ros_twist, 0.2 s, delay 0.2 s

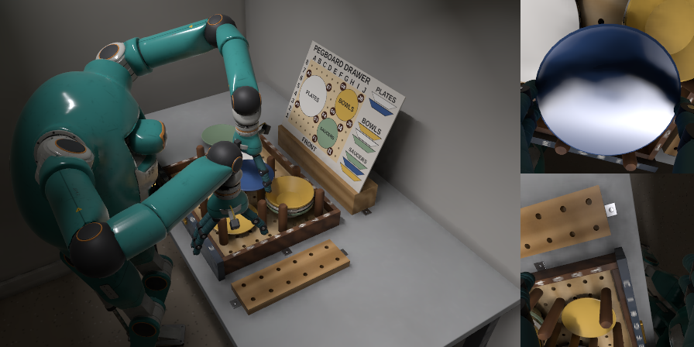R 386 -289 164, -1 1 -100, -94 -33 1, 126, tips 0 -83 141, 12 82 142, -12 82 142. L 418 -36 152, -1 2 -100, 71 -70 -2, 126, tips 0 76 145, 12 -73 145, -12 -73 145. Base. Camera 486 -1063 974, -3 78 -62, 100 2 -2

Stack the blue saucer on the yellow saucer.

right_twist: {linear: {x: 0.000, y: 0.000, z: 0.000}, angular: {x: 0.00, y: 0.00, z: 0.00}}
right_gripper: {position: 0.126}
right_thumb: {thumb_x: 0.000, thumb_y: 0.000, thumb_z: 0.000}
right_index: {index_x: 0.000, index_y: 0.000, index_z: 0.000}
right_middle: {middle_x: 0.000, middle_y: 0.000, middle_z: 0.000}
left_twist: {linear: {x: -0.002, y: -0.037, z: -0.001}, angular: {x: 0.00, y: 0.00, z: 0.00}}
left_gripper: {position: 0.117}
left_thumb: {thumb_x: 0.000, thumb_y: 0.000, thumb_z: 0.000}
left_index: {index_x: 0.000, index_y: 0.000, index_z: 0.000}
left_middle: {middle_x: 0.000, middle_y: 0.000, middle_z: 0.000}
cmd_vel: {linear: {x: 0.000, y: 0.000}, angular: {z: 0.00}}
